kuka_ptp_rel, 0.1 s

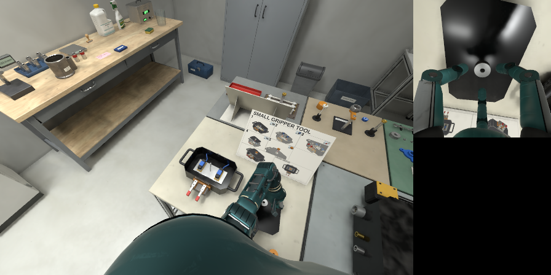R joints 48 24 58 -39 -87 -81, 312 -358 60, 1 1 -100, 80 60 2, 62, tips 0 -39 152, 34 20 153, -34 20 152. Torso joints 825. Base. Head -12 52. Camera 104 -16 913, 60 -13 -79, -21 -98 0

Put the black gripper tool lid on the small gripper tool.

PTP_REL {A1 -0.16, A2 0.22, A3 -0.83, A4 -0.08, A5 0.47, A6 0.34}
GRIP(61.6)
